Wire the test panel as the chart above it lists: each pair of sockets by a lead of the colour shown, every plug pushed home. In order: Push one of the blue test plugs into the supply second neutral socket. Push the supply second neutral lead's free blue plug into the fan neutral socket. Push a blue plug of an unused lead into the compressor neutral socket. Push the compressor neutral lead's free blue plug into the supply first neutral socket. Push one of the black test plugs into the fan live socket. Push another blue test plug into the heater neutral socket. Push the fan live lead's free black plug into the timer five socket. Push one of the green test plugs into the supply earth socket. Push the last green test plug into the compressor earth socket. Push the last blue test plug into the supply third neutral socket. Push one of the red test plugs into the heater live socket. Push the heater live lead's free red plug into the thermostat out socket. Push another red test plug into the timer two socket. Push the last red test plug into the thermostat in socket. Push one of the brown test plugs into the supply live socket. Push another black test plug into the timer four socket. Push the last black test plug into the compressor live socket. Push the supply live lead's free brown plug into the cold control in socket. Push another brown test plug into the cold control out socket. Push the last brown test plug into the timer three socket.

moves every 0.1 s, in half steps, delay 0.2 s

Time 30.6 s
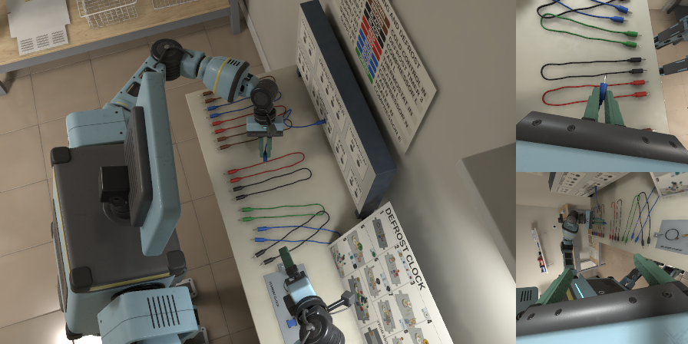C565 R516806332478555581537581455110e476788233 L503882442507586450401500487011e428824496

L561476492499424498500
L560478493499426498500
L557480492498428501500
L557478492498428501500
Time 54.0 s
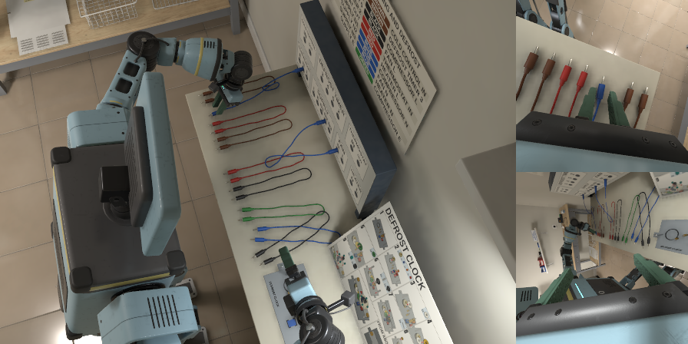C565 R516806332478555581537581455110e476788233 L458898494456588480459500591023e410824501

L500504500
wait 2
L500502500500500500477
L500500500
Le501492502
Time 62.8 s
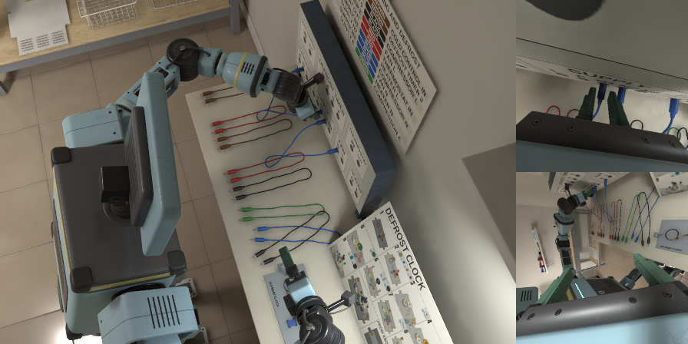C565 R516806332478555581537581455110e476788233 L539871475546588513526500403023e440816490

L464498432500546500500
L470510413500562500500
L472516403500572500500e497504502
L473520398500576500500e506506495
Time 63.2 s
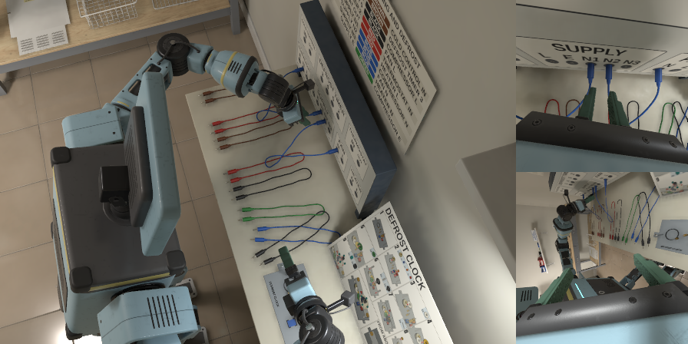C565 R516805332478555581537581455110e476788233 L532869463548588500501500400023e435816493

L473520398500576500500e513512490
L474520399499576498500e522516486
L472524399500578500500e530518480
L472522399500578500500e538520471
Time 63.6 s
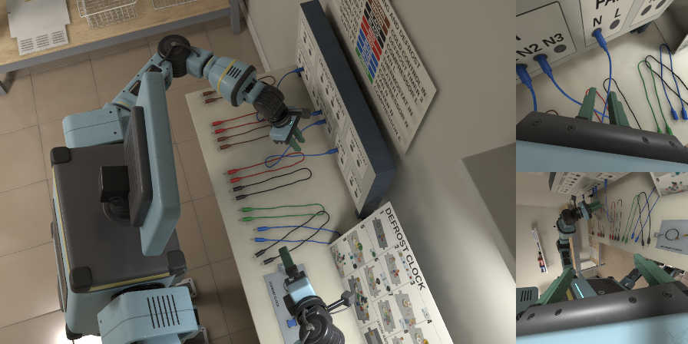C565 R516805332478555581537581455110e476788233 L526873441541588474446500416023e438819492

L473518400499576498500e544520465
L470522403499576498500e549522458
L470520403500576500500
L470518403500578500500
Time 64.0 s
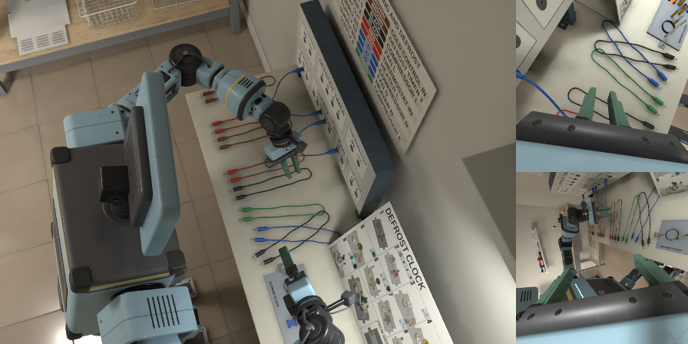C565 R516806332478555581537581455110e476787233 L520878418519587455408500460023e447823484

L468520404500578500500
L469520406499576498500
L469520406499576498500e560512413
L469520406500576500500e558508401
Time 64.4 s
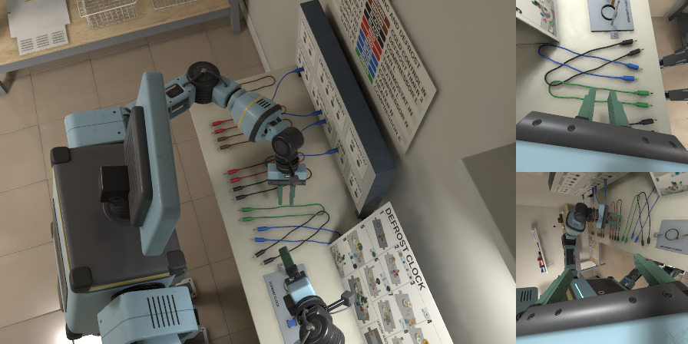C565 R516806332478555581537581455110e476787233 L514883397491587452402500518023e461828469

L472518406500576500500e554508389
L470520410500574500500e542508383
L472518416499570498500e532506383
L480516433499556498500e521502402
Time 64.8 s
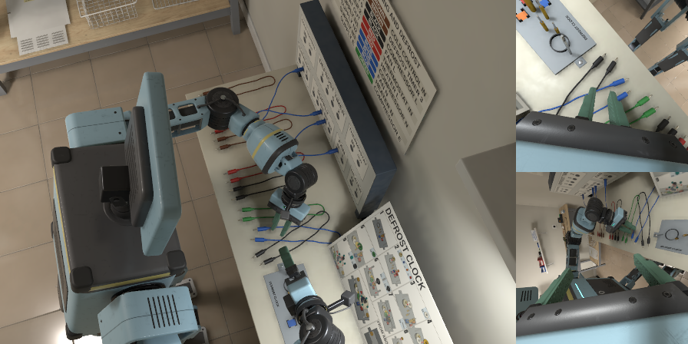C565 R516806332478555581537581455110e476788233 L507887376465587464428499569023e473830445

L486512455500538500500
L493504478500520500500
hold
hold
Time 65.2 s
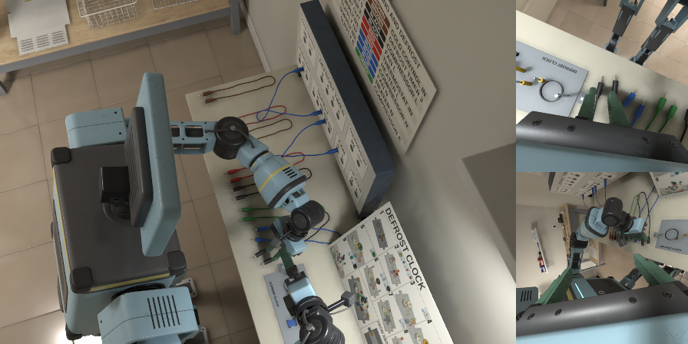C565 R516806332478555581537581455110e476788233 L504890363454586479459500591023e476831429

hold
hold
L500514500
L498530501
